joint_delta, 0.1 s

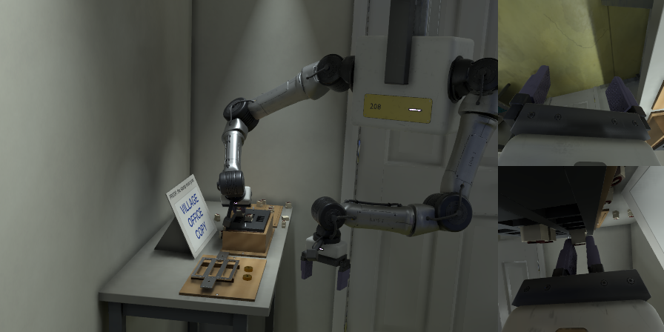R joints 16 66 -59 103 63 -109 7, 212 -476 108, -68 -36 -64, 50 -86 -5, 19. L joints 22 -1 -42 80 14 -96 42, 448 -2 57, 0 0 -100, 0 -100 0, 94. Torso joints 515. Base. Camera 1644 666 612, -78 -60 -19, -62 79 3

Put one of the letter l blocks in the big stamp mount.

R486514504521482537520481 B500500500
